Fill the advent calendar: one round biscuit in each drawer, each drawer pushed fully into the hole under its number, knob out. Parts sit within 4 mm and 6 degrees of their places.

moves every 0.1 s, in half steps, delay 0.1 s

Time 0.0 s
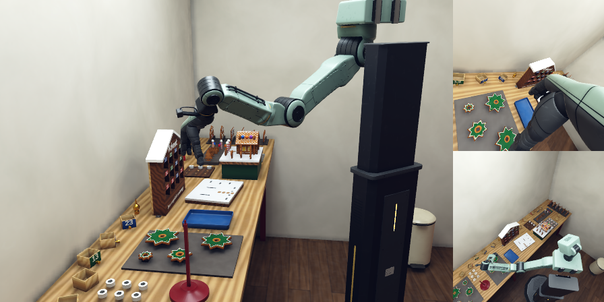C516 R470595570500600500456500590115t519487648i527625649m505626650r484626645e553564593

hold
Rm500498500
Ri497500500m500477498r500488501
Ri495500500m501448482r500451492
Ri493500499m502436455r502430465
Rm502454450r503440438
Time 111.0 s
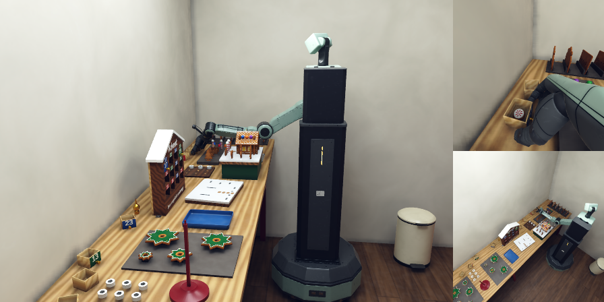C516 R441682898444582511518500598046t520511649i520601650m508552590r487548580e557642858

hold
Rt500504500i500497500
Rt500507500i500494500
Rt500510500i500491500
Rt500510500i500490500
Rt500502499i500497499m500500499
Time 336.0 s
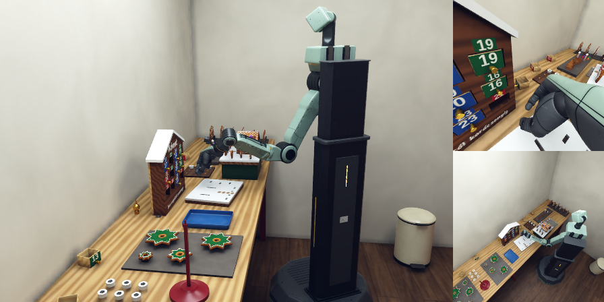C516 R461664728454587480469505595006t520537648i521573649m508552589r487549579e574645744

Rt500510498i501492498m500500496r500500497
Rt500498501i500502501m500500501r500500501
Rt500495501r500500502
R502492500e500492500
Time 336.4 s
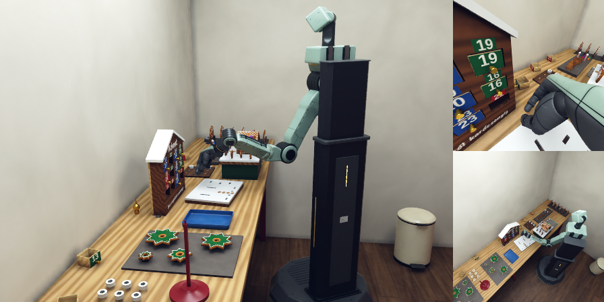C516 R461664728454586480469505595002t520541648i521572649m508552588r487548578e574645744

R502478500e500478500
R500466498e500464500
R500456498e498458500
R500446500e496456499
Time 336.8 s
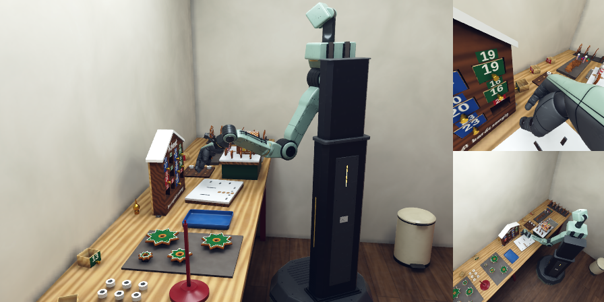C516 R461658728454586480469505595009t520537648i521576650m508552590r487548580e574641744

R500450500e496458499
R500460500e498460500
R500464500e500460500
R500460500e500460500
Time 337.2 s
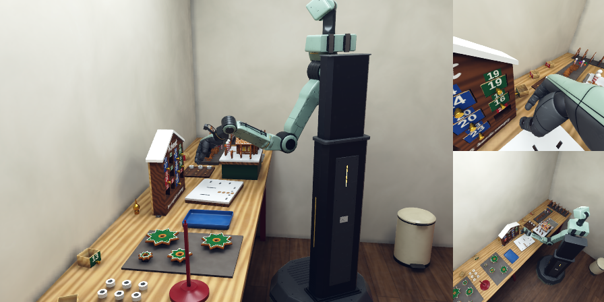C516 R461647728454586480469505595009t520537648i521576650m508552590r487548580e573631744

R500460500e500460500
R500458500e500460500
R500460500e500460500
R500462500e500460500
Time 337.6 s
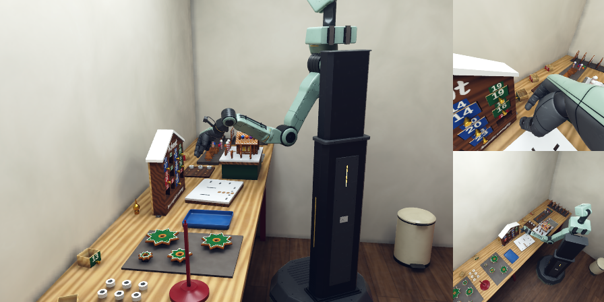C516 R461638728454586480469505595009t520537648i521576650m508552590r487548580e573622744

R502470500e503462503
R502482500e503472503
hold
hold
